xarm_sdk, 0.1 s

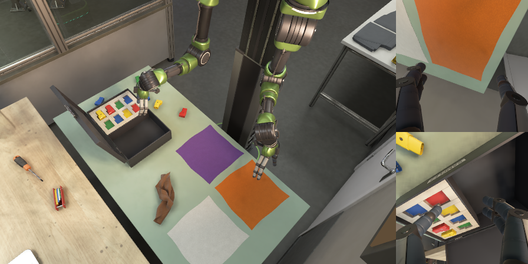R 506 -252 990, 30 -2 -95, 38 92 10, 75, tips 0 -47 145, 12 45 147, -12 46 147. L 281 427 980, 33 34 -88, -94 6 -33, 126, tips 0 75 145, 12 -74 147, -12 -74 147. Base. Camera 898 581 2084, -39 -39 -83, -74 67 3
right.set_servo_cartesian([506.3, -252.0, 990.2, 174.2, 16.5, 156.0])
right.set_gripper_position(508)
right.move_thumb(0.0, -46.9, 145.4)
right.move_index(11.5, 45.5, 146.6)
right.move_middle(-11.5, 45.5, 146.7)
left.set_servo_cartesian([281.1, 427.0, 980.0, -159.2, 20.1, -86.2])
left.set_gripper_position(850)
left.move_thumb(0.0, 75.2, 145.4)
left.move_index(11.5, -74.1, 146.5)
left.move_middle(-11.5, -74.1, 146.5)
base.move(0.0, 0.0, 0.0)

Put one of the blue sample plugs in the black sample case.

right.set_servo_cartesian([502.2, -259.1, 994.4, 168.1, 20.6, 144.0])
right.set_gripper_position(512)
right.move_thumb(0.0, -47.2, 145.4)
right.move_index(11.5, 45.9, 146.6)
right.move_middle(-11.5, 45.9, 146.7)
left.set_servo_cartesian([281.3, 427.2, 979.9, -159.2, 20.2, -86.3])
base.move(-0.1, 0.2, 0.0)
